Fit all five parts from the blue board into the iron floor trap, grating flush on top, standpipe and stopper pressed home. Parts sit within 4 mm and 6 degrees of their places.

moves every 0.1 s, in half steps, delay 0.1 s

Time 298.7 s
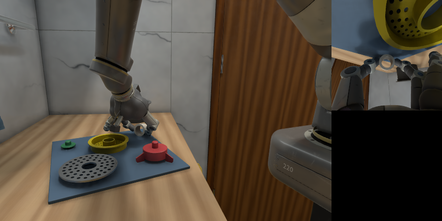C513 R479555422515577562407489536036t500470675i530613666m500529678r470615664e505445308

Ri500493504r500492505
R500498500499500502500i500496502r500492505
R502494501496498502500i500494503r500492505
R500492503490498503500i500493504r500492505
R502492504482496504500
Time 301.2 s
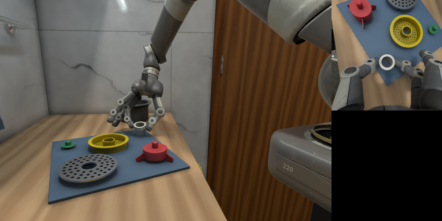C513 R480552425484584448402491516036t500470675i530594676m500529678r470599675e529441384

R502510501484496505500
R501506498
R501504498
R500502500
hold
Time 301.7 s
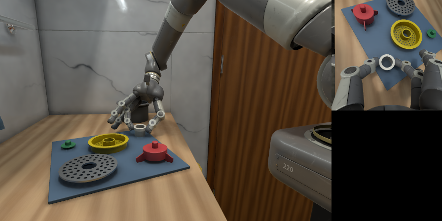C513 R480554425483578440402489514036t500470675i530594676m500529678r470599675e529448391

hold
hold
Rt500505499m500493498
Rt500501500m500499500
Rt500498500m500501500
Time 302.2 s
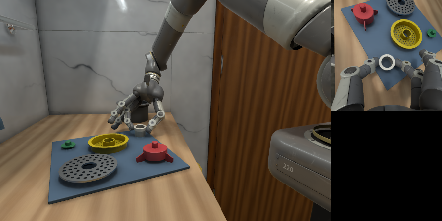C513 R480554425483578440402489514037t500469675i530594676m500530678r470599675e529448391

Rt500497500m500502500
Rt500496500m500503500
Rt500493500i500509496m500506500r500507496
Ri500519490r500514491
Ri500520489r500515490
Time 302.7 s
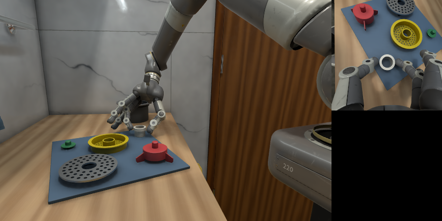C513 R480554425483578440402489514048t500464676i530599674m500535678r470602673e529448391

Ri500516489r500515490
Ri500512491r500513490
R500496500504498498500t500499500i500509492r500509492
R500488497511494498500r500505496
R498482493521492498500i500502498r500503497
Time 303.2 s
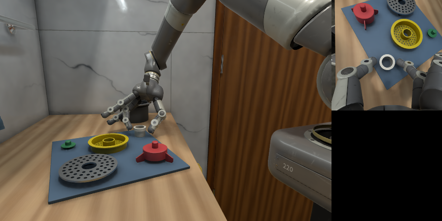C513 R480553425484579441401490513053t500461676i530622660m500537678r470619662e529447391

R498482493527490498500i500505496
R498482493528486496500t500508500i500505496m500492500r500504496
R498482496530486497500t500512500m500488500
R499482494531486498500t500504500m500497500
R499484492532486497500t500504499i500499500m500495499r500505496
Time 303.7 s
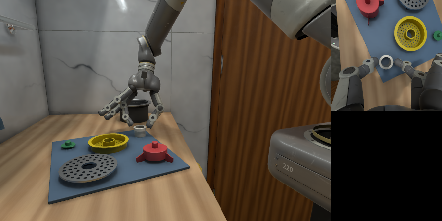C513 R479549424491592462401490499038t500468676i530624658m500529678r470619662e529437378

R498490493534486495500t500503500i500501499m500497500r500506495
R498494496532486497500t500503500m500496500r500505496
R500496497531486498500t500505499i500501499m500492498r500500499
R500496497530486497500t500502500i500503497m500498500r500501499
R499498494528488496500t500502500m500497500
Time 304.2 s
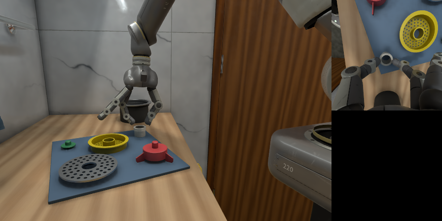C513 R479547423497599490401495484029t500472675i530621661m500524677r470621660e531427363

R498498496524490498500t500505499i500501499m500493499r500501499
R500498497517492498500t500501500i500504496m500499500r500504497
Rt500500501i500505496m500503501r500504496
Ri500505496r500504496
Ri500505496
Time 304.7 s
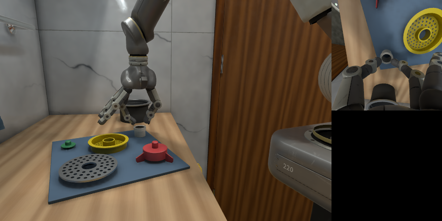C513 R479546423499600505403500477026t500474675i530622660m500523678r470623658e532423355

hold
hold
R497506500
R496512502
R496514502
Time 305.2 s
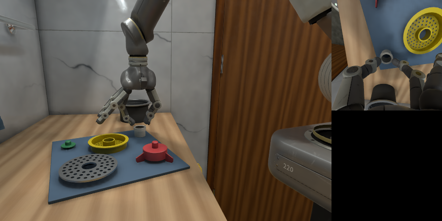C513 R479547423499600505403500477028t500473676i530625657m500525678r470625657e532423355

R499510502
R500504500
hold
Rt500505500m500496500
Rm500495500
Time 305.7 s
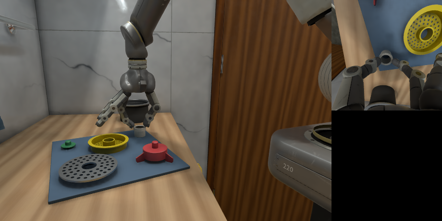C513 R478549423499600505403500477028t500473676i530625657m500525678r470625657e530424356

Rt500506500m500495500
Rt500506500m500495500
R500502500t500506500m500494500
Rt500506500m500494500
Rt500506498i500498502m500491497r500498502
Rt500511495i500494505m500482492r500494505
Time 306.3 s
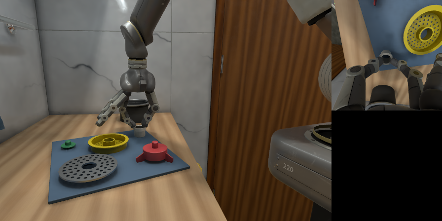C513 R478549423499600505403500477018t500479677i530625657m500520679r470625657e530424356

Rt500516492i500493506m500475488r500493506
Ri500493506r500492506
Ri500492506r500492506
Ri500492506r500492506
Ri500492506r500492505
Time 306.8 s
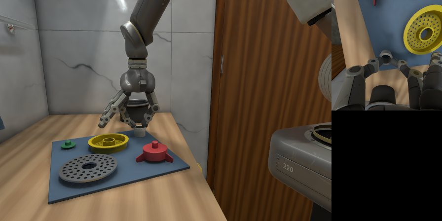C513 R478549423499600505403500477018t500479676i530617664m500520679r470615664e530424356

Ri500492505r500492505
R500496500r500492505
R500488500i500497502r500492505
R500484500i500495503r500492505
R500486500r500493504
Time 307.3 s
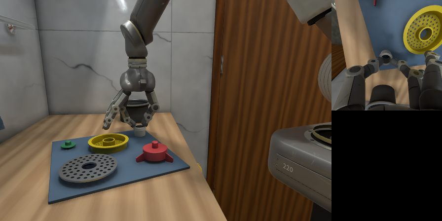C513 R478548423499600505403500477018t500479676i530606671m500520679r470604672e531424356

R500492500i500498501
R500496500i500499500r500498501
hold
Ri500498501r500499500
Ri500496502
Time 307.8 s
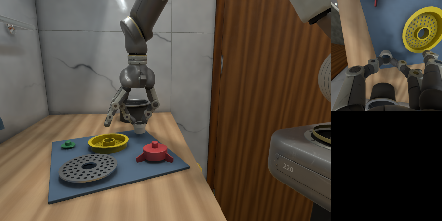C513 R478546423499600505403500477018t500479676i530602673m500520679r470597676e532423355

hold
R500496500r500498500
R501478498
R502456501i500498501
R500436507
R494426518
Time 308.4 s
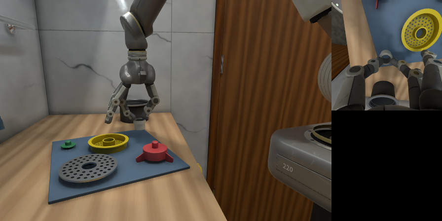C513 R478541423499600505403500477018t500479676i530598675m500520679r470594676e534422354

R489430542
R487444565
R481468586
R479484599
R478494603
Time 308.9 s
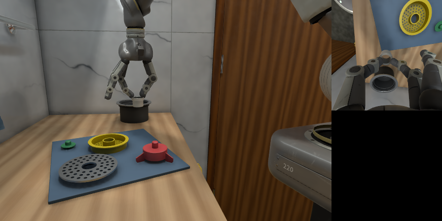C513 R475525437499600505403500477018t500479676i530597676m500520679r470594676e533424359

R477498605
R476502602
R477502600
R481504593
R483506582
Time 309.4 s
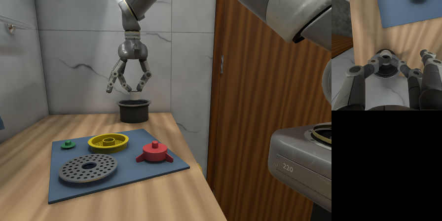C513 R469524465500600504403500477018t500479676i530597676m500520679r470594676e523442380

R483514567
R486524552
R492536534
R498546513
R499552502
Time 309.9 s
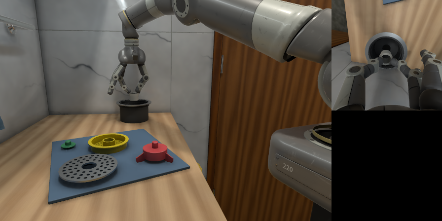C513 R466530482499600504403500477018t500479676i530597676m500520679r470594676e520463396

R498554499
R498552499
R500544500
R500528500
hold
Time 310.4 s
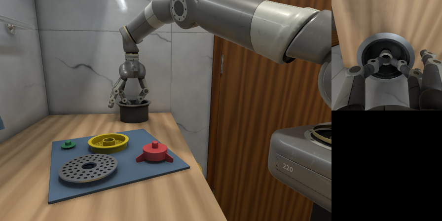C513 R465544482499600505403500477018t500479676i530597676m500520679r470594676e519465396

hold
hold
R500500500
hold
hold
R500502500
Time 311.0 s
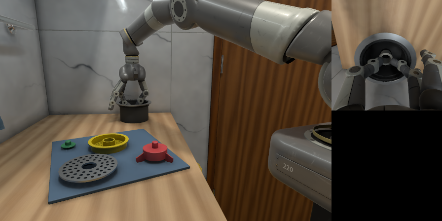C513 R465545482499600505403500477018t500479676i530597676m500520679r470594676e519465396

R500506500
R500510500
R500512500
R500514500
R500516500
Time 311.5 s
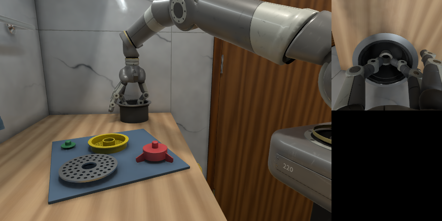C513 R465548482499600505403500477018t500479676i530597676m500520679r470594676e519466396

R500518500e493504492
R500522500
R500532500500500500500
R500544500
R500548497
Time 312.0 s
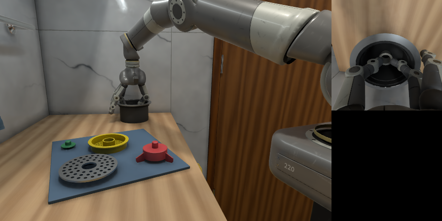C513 R465550482498600506403500477018t500478676i530597676m500520678r470594676e518466395

hold
R498538499
R498524499
R500514500
R500502500
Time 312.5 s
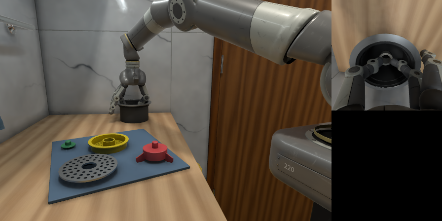C513 R465550482498600506403499477018t500478675i530597676m500520678r470594676e518466395

R500496500
R501492498
R500490497
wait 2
R501498498
hold
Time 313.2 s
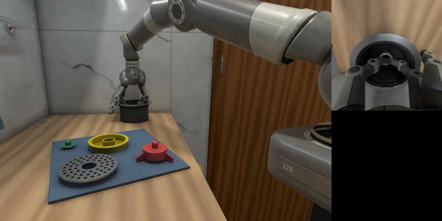C513 R465550482499600505403500477018t500479676i530597676m500520678r470594676e518466395

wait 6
Ri500499500
Rt500514495i500504498m500479492r500505498
Rt500505498i500515491m500490496r500514493
Rt500498500i500523486m500501499r500522487
Rt500496500i500522485m500503500
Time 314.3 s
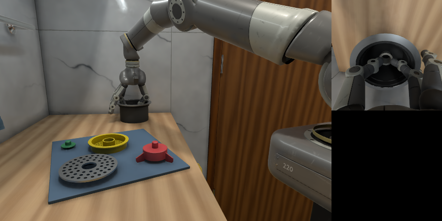C513 R465550482498600505403500477018t500479676i530601674m500520678r470599674e518466395

R500500500t500495500i500515489m500504500r500515490
R500500500t500497500i500507494r500509493
Rm500504500r500508494
Rt500499500
R498482499i500501499m500504500
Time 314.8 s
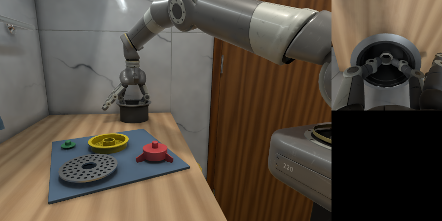C513 R466550482499600505403500477024t500475676i530624658m500522678r470622659e518466395

R498456499m500504501
R500438493
R505434486m500499500
R511444466
R517460440m500498500
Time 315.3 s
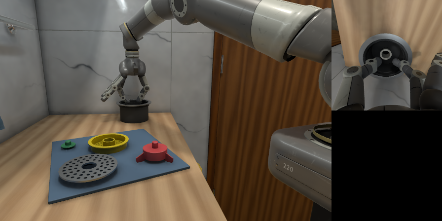C513 R466538481498600505403500477029t500474676i530623658m500526678r470625657e519461393

R524476418
R527488408
R529496402i500502498
R531498398
R531500396
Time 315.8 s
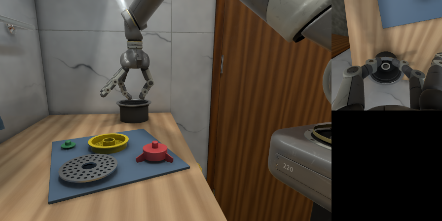C513 R472532459498600506403499477027t500474676i530623658m500524678r470625657e524437375

R532500394
R529500394
R531500396
R531500396
R531500396
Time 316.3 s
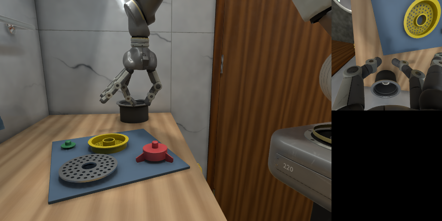C513 R480532430498600506403499477027t500474676i530623659m500524678r470625657e536421355

R531500396
R531502396
R531504396
R531508396
R529518402
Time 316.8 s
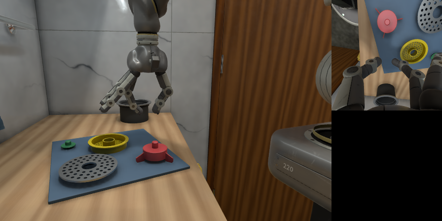C513 R488533401498600506403499477027t500474676i530623659m500524678r470625657e552412341

R525528414
R518536436
R510538463
R505530484
R501514496
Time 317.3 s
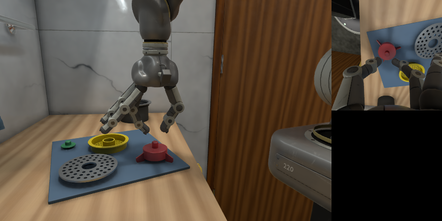C513 R494541381499600506403500477027t500474676i530623659m500524678r470625657e560409337

hold
R500500500
hold
hold
hold
R500510500
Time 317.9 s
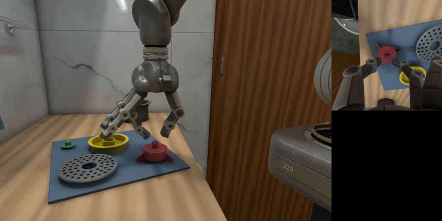C513 R494542380499600505403500477027t500474676i530623659m500524678r470625657e559410337

R498520499
R498524499
R500520500
R501516498
R500510500
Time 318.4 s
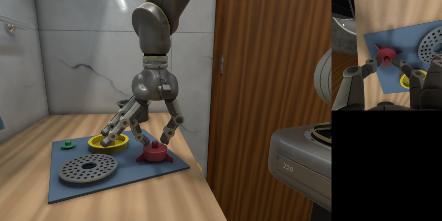C513 R494548380499600505403500477027t500474676i530623659m500524678r470625657e555410337

R500506500
hold
hold
Rt500504500i500502498m500496500
Rt500505500m500495500
Rm500495500
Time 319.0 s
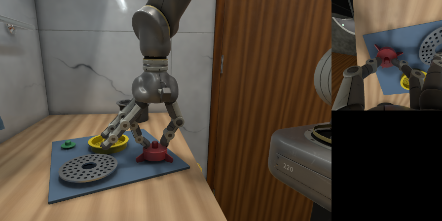C513 R494549380499600505403500477024t500475676i530622659m500522678r470625657e554411338

Rt500505500m500495500
Rt500505500m500495500
Rt500505500m500499500
Rt500501500m500498499
Rt500504498i500501499m500491496r500499501
Rt500509496i500498502m500483493r500495504
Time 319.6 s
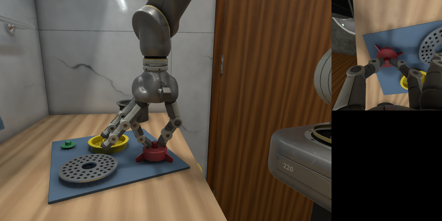C513 R494549380499600505403500477014t500481676i530622659m500518679r470625657e554411338

Rt500513495i500494505m500478491r500491508
Rt500512495i500492506m500480492
Rt500508497i500491507m500486495r500492506
Rt500505498i500494505m500492497r500492506
Ri500497502r500492506
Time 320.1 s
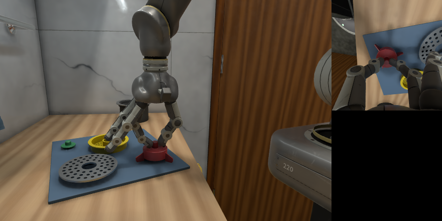C513 R494549380499600505403500477011t500482675i530611668m500516678r470616665e554411338

Rr500492505
R500496500i500497501r500496503
R500478500
R500456500i500497502r500498501
R500436503i500493504r500500499
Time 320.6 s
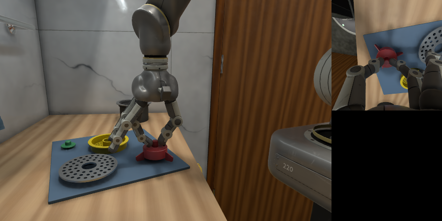C513 R494547380499600505403500477012t500481675i530606671m500517678r470607671e556410337

R498424509
R492424524t500507498i500497501m500489496
R488432543t500508497i500498500m500487495
R480452570t500509496i500498501m500485494
R476470589t500511496i500496502m500483493
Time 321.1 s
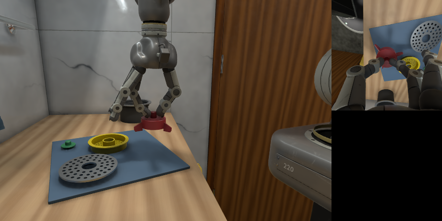C513 R493528385498600505403499477012t500481675i530600674m500516678r470602674e566408336

R471486598t500512495i500496502m500481492
R472496601t500510496m500483493
R472500601t500509497i500498501m500485495
R472500601t500507497m500488495
R472500601t500509496m500485494
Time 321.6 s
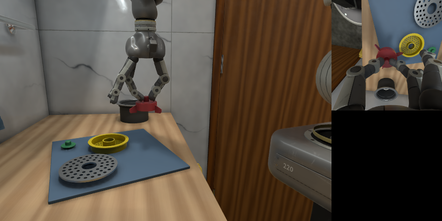C513 R486523412499600504403500477011t500482675i530595676m500516678r470602674e549413344

R472500601t500510496m500483493
R472500601t500512495m500482492
R473500600m500481492
R473500600
R472500601
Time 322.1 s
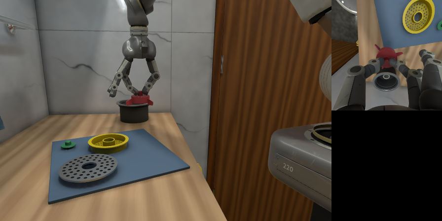C513 R478523440499600504403500477011t500482675i530595677m500516678r470602674e533424360

R470500600
R471500598
R475500591
R477502585
R478508576
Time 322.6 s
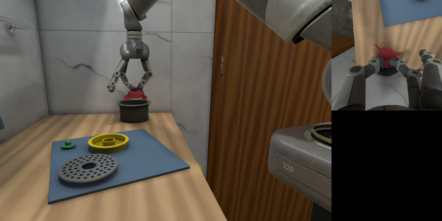C513 R470524467499600504403500477011t500482675i530595677m500516678r470602674e523443380

R483514567
R487522548
R491528526
R496524509
Rt500508497i500499500m500487495
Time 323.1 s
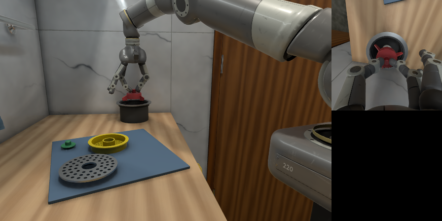C513 R466529482499600504403500477011t500482675i530595677m500516678r470602674e520462395

R500500500t500505498m500492497
hold
hold
hold
R498502499
R498504499
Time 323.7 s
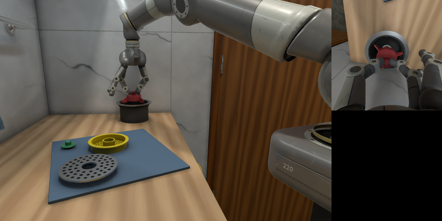C513 R466530482499600505403500477012t500481675i530593677m500516678r470602674e520462395

R498510499
R501514498
R501516498
R500516500
R500524500
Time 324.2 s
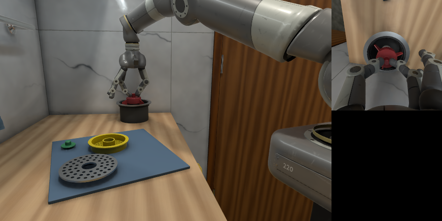C513 R466533482499600505403500477012t500481675i530594677m500516678r470602674e520462395

R500532500
R500534500
R500536500
R500534500
R500530500
